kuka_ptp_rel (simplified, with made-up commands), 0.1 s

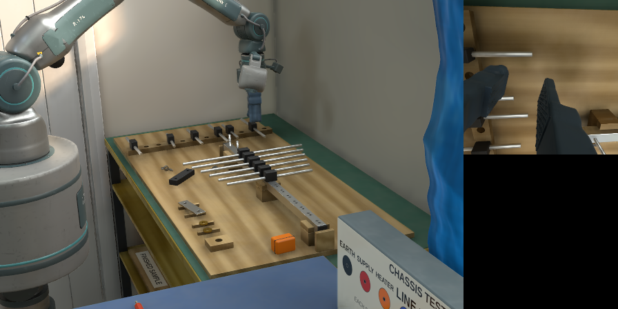R joints -22 53 72 -5 58 -146, 657 231 96, -2 -9 -100, -15 -98 9, 37. Torso joints 147. Base. Camera 177 -1748 707, 19 92 -33, 97 -22 -5

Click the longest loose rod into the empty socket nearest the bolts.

PTP_REL {A1 -1.50, A2 1.92, A3 -3.62, A4 -0.18, A5 1.51, A6 -2.41}
